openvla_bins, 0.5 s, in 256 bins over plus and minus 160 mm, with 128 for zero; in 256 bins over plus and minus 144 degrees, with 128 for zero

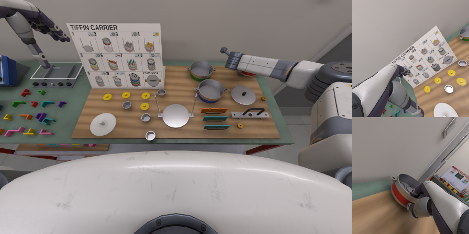R 402 -282 713, 28 22 93, 82 -56 -11, 0, tips 15 43 123, 23 53 125, 7 56 125, -10 42 57, -22 41 51. L -341 -191 331, 0 45 89, 1 89 -45, 96, tips 15 12 123, 21 -106 124, 4 -106 125, -13 -107 122, -28 -104 102. Base. Head 0 63. Camera 554, 0 -45 -89

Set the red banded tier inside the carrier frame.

107 121 87 122 123 116 0 128 128 128 128 128 128 128 128 128 128 128 128 128 128 128 128 128 128 128 128 128 255 128 128 128 128 128 128 128 128 128 128 128 128 128 128 128 128 128 128 128 128
